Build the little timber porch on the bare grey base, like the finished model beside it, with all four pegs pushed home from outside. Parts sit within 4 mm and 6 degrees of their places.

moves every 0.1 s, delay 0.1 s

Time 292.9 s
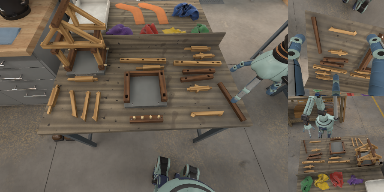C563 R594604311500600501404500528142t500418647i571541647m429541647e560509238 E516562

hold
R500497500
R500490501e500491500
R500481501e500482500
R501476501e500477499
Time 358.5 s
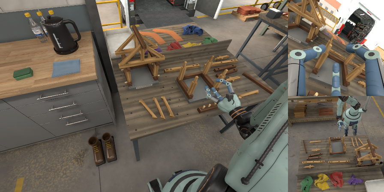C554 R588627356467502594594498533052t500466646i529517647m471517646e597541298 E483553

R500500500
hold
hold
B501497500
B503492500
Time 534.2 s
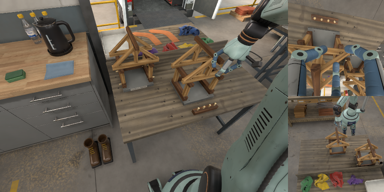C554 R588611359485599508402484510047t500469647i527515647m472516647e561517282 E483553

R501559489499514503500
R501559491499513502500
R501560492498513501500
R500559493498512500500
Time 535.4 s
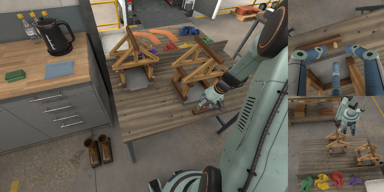C554 R588663353485598509413482546047t500469647i527515647m472516647e571532303 E483553

hold
R499506501t500510500i495497500m509494500
R498512502
R498515502t500505500i495497500m505497500
R498515502t500503500i495497500m504498500
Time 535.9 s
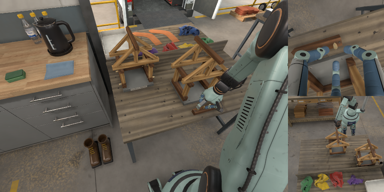C554 R587666354485598509413482546033t500477647i523513647m479512647e572535305 E483553

R498513501t500502500i497498499m504498499
R499510501t500508497i492495496m510495496
R499509501t500501500i498499500m501500500
R498509501
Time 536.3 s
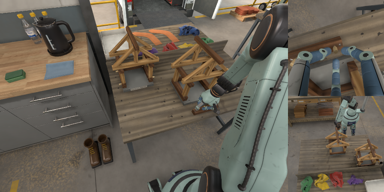C554 R586672355485598509413482546020t500482645i517510645m485509645e573538308 E483553

R498509501
R499509500
Rt500499500
R500501500
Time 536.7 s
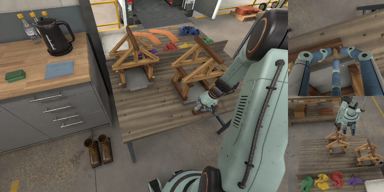C554 R586676355485598509413482546025t500480647i518510647m482510647e573540310 E483553

hold
hold
Rt500505500i495497500m505497500
hold
Rt500505500i495497500
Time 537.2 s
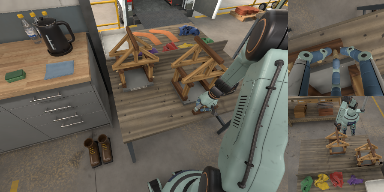C554 R586676355485598509413482546019t500482647i515509647m485509647e573540310 E483553

Rt500505500i495497500m505497500
Rt500505500i495497500m505497500
Rt500505500i495497500m505497500
Rt500503500
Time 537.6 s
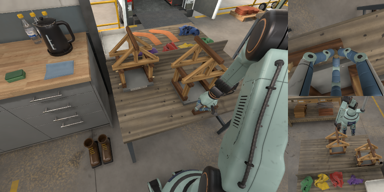C554 R586676355485598509413482546009t500487647i511506648m489506648e573540310 E483553

Rt500506497i491495495m508495495
Rt500511493i484491489m516491489
Rt500516490i479488484m521488484
R499496500i480489486m520488486
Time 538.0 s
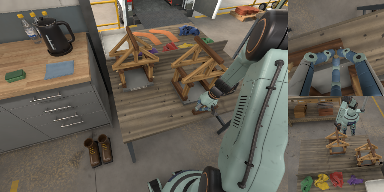C554 R586676355485598509413482546006t500488646i510505647m491505646e573540310 E483553

R499489500t500515492
R500482500
R500479500
R500477500
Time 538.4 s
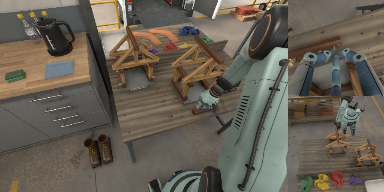C554 R586669355485598509413482546006t500489646i509505646m491505646e571535306 E483553

R500476499
R499476498499499501500
R498477496497497501500
R496476492493495501500
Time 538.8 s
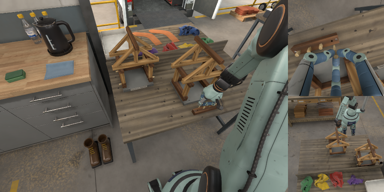C554 R585658354484598507412483544006t500489646i509505646m491505646e569530301 E483553

R493473488488493500500
R490469485483490498500
R488466482478487495500
R486470483477487491500
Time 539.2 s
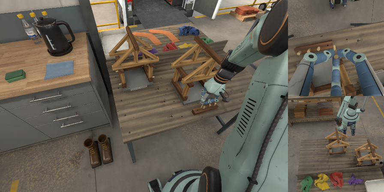C554 R582647348487598486407492536006t500489646i509505646m491505646e565527298 E483553

R482479487478487487500
R478490494480486483500
R476499500482485479500
R477503504486484476500
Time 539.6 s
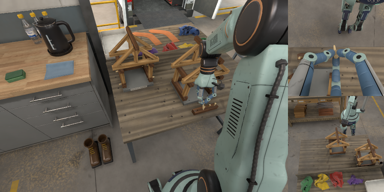C554 R573639342519587454404527511006t500489646i509505646m491505646e553530304 E483553

R478504508490483474500
R478507512494483473500
R479511516499482472500
R480516518504481473500
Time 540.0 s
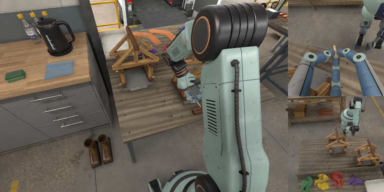C554 R565641347563565458424563484006t500489646i509505646m491505646e537540313 E483553

R480520520508480475500
R480525522511480477500
R479530523514479479500
R478534523516478481500
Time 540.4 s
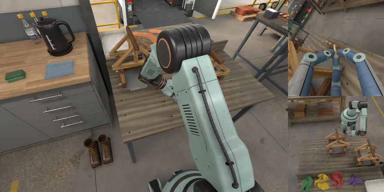C554 R557651358591541489458588479006t500489646i509505646m491505646e521555319 E483553

R477536523517478484500
R479535521516480488500
R483532517514484492500
R489530513510489495500
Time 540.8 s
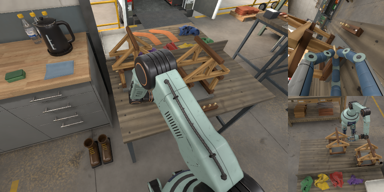C554 R547665368595520524481598493006t500489646i509505646m491505646e508574323 E483553

R495530511
R502526510501498500500
R508518508
R508510505
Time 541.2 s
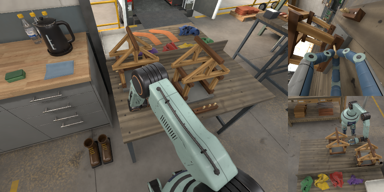C554 R547676373594517529484599496006t500489646i509505646m491505646e507586325 E483553

R504504502
hold
hold
hold
R504501502500500499500
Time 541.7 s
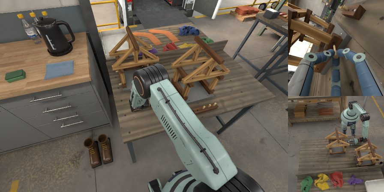C554 R548677373594517530483598496006t500489646i509505646m491505646e508587326 E483553

R508502503501500497500
R507502502
R505500501
R504499501
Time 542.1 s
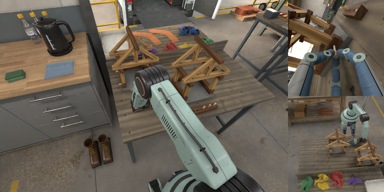C554 R551678374594515530486599497006t500489646i509505646m491505646e509589327 E483553

R504500501
R503500501
R503500501
R502500501
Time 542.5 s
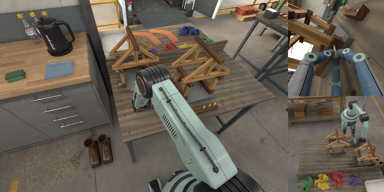C554 R552677375594514530486599497006t500489646i509505646m491505646e510589327 E483553

hold
hold
R505500501
R509500502499499500500
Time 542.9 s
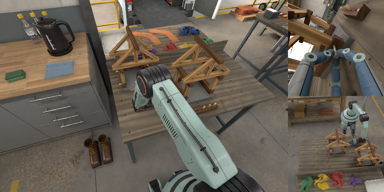C554 R553678375594514530486599497006t500489646i509505646m491505646e511588328 E483553

R510500502
R509500503500499501500
R510500503
R510500503
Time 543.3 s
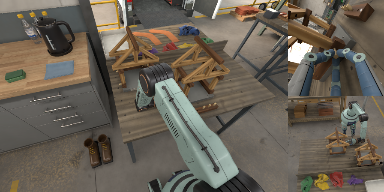C554 R557677376594515531485599496006t500489646i509505646m491505646e514587329 E483553

R508500502
R505500501
hold
hold
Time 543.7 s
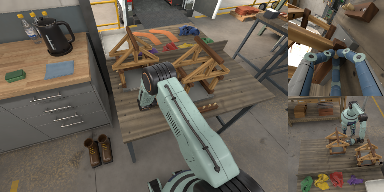C554 R560677377594515531485599496006t500489646i509505646m491505646e515587329 E483553

hold
Rt500508496i490494494m510494494
Rt500499500i499500500m501500500
Rt500498500i502501500m498501500
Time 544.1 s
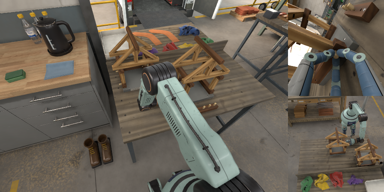C554 R560677377594515531485599496007t500488646i510505647m490505647e515587329 E483553

Rt500496500i503502500m497502500
Rt500493500i507504499m493504499
Rt500492500m493504499
Rt500496500i505503500m495503500
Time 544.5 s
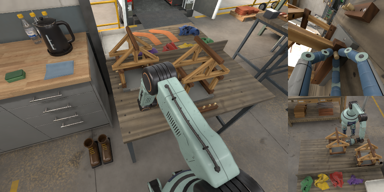C554 R560677377594515531485599496020t500481646i515509646m485509646e515587329 E483553

hold
R495500499
R487498496
R482496493
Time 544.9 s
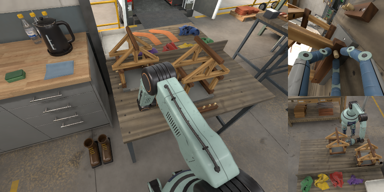C554 R557677376594515531485599496025t500480646i517510646m482510646e513587329 E483553

R479495491
R483494489499502500500
R491493487496505501500
R498493484492510504500
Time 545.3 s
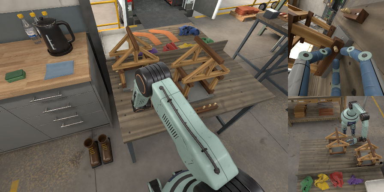C554 R551675371595517527484599494025t500480646i518510646m482510646e509584326 E483553

R502493481489515507500
R504492477486519510500
R506491473484522514500
R506491472484523518500
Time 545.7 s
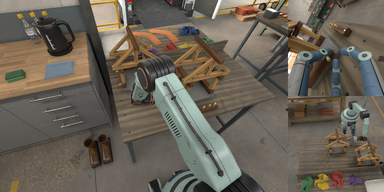C554 R552672360594534497466592481025t500480646i518510646m482510646e513575325 E483553

R504491472485523520500
R503491473488523523500
R502491475491522526500
R501491476495521528500
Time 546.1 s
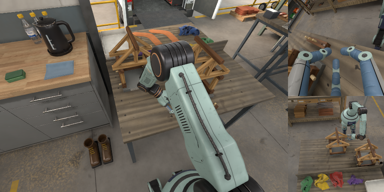C554 R553669347571559461431570482025t500480646i518510646m482510646e525561324 E483553

R500491478499520528500
R500490481504519528500
R502489484508518529500
R505489487513517527500
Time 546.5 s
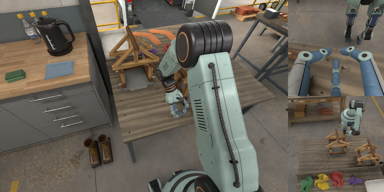C554 R552665338527583451407535507025t500480646i518510646m482510646e540544317 E483553

R508488491518516524500
R513487494522516520500
R519487497526515516500
R523488499526514510500
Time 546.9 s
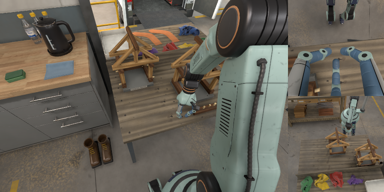C554 R556661336490597479406498534025t500480646i518510646m482510646e554528301 E483553

R525489499522512505500
R524491499517509502500
R521493499512506500500
R522495497507504499500
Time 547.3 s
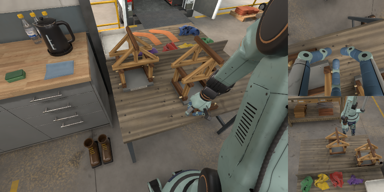C554 R566656337485598508412482545025t500480646i518510646m482510646e559521290 E483553

R528495494
R534496497
R538497504
R538500516
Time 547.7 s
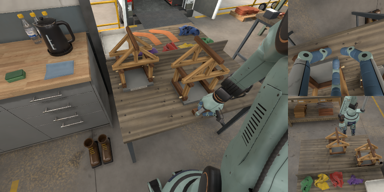C553 R581655336485598511413482546025t500480646i518510646m482510646e564521289 E483553

R537503530
R531508537
R524513537
R516516530
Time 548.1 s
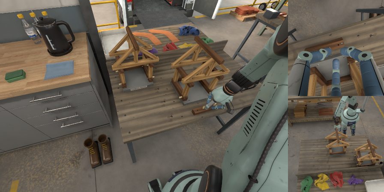C554 R595658351485598510413482545025t500480646i518510646m482510646e573529298 E483553

R508516519
R502512509
R500506503
hold
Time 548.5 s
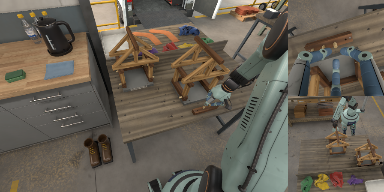C554 R597663356485598510413482546025t500480646i518510646m482510646e576534304 E483553

hold
hold
R499506502t500499500
R498512503
R498516503
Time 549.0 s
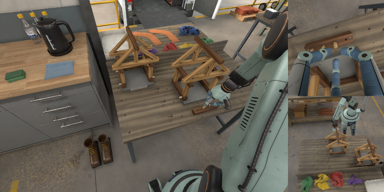C553 R597665357486598511413482545025t500480646i518510646m482510646e576536305 E483553

R498517502
R498515502
R498514501
R498512501
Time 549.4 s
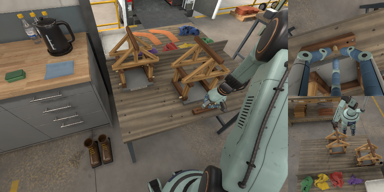C554 R596672357485598511413482545025t500479646i518510646m482510646e578540309 E483553

R498511501
R499507501
hold
hold
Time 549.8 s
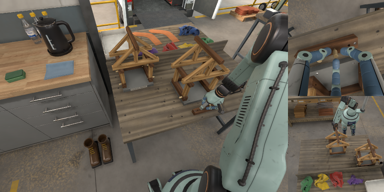C554 R595676358485598511413482546025t500479646i518510646m482510646e578542311 E483553

hold
Rt500504500i496498500m504498500
hold
Ri496498500m504498500
Rt500504500i496498500m504497500
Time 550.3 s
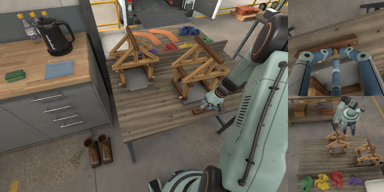C554 R595676358485598511413482546018t500483646i514508646m486509647e578542311 E483553

Ri496498500m504497500
Rt500504500i496498500m504497500
Rt500504500i496497500m505497500
Rt500504500i496497500m505498500
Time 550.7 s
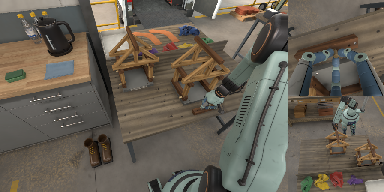C554 R595676358485598511413482546010t500486646i511506647m489506647e578542311 E483553

Rt500502499i495497497m505497497
Rt500508495i488493491m512493491
Rt500514492i481489486m519489486
Rt500515492i481490487
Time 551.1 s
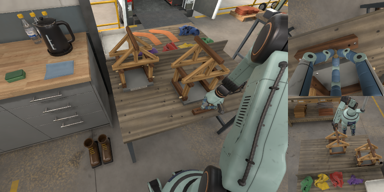C554 R595676358485598511413482546006t500487646i509505646m491505646e578542311 E483553

R500496500
R500489500
R500482500
R500479500
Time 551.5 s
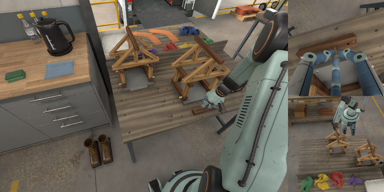C554 R595671358486598511413482545006t500488646i509505646m491505646e577539308 E483553

R499480499499499500500
R499482498497498500500
R496483492495494499500
R492484482491490499500
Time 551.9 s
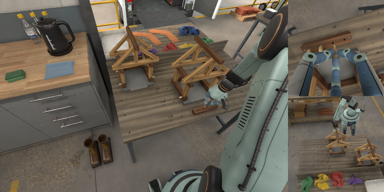C554 R595663356486599506411485542006t500488646i509505646m491505646e574535304 E483553

R488485472487486497500
R485487464483482494500
R483490463482481490500
R483493468483482487500
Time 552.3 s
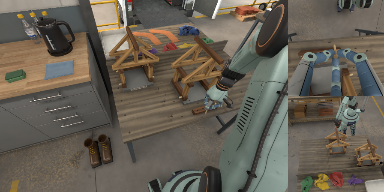C554 R589657341497598481402501521006t500488646i509506646m491505646e567530301 E483553

R482496477485482484500
R481499489487483481500
R480502502489484477500
R479504512493484475500
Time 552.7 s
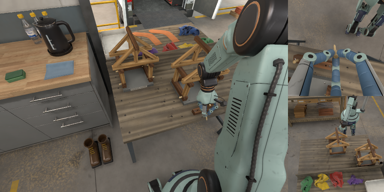C553 R581656335531589466405531493006t500488646i509506646m491505646e554531305 E483553

R478503519497484474500
R476501524501484472500
R473499528505484472500
R469497530509484473500
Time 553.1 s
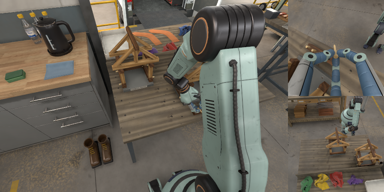C554 R572656346571567479430566473006t500488646i509506646m491505646e536541313 E483553

R465495530513485474500
R461494530516485476500
R459495531518485479500
R459498530518486481500
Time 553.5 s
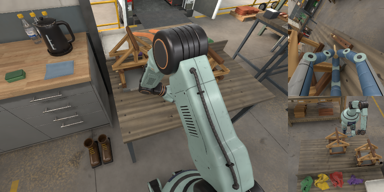C554 R555652360592538510465591480006t500488646i509506646m491505646e518553317 E483553

R464501526516488485500
R471503523513491490500
R479506521509494494500
R486510521504497497500
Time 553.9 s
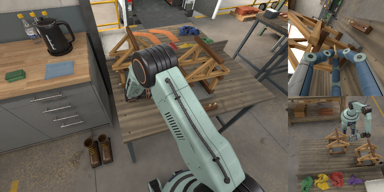C554 R542653371594518528482598495006t500488646i509506646m491505646e508566319 E483553

R489515525
R489521531
R489525536
R491527538500499500500t500514492i483489488
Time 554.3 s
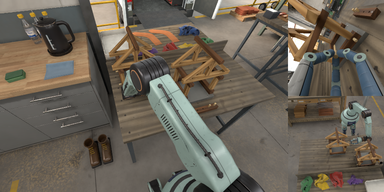C554 R536661385594517528483599496006t500488646i509506646m491505646e506582324 E483553

R495527537
R497526535
R499523531
R503519526
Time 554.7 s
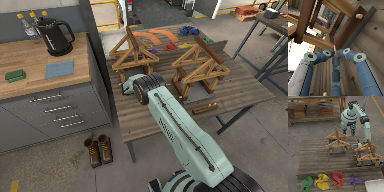C554 R535672400594517528484599496006t500488645i509505646m491505646e507603327 E483553

R506513519
R509509514
R508505509
R505503504
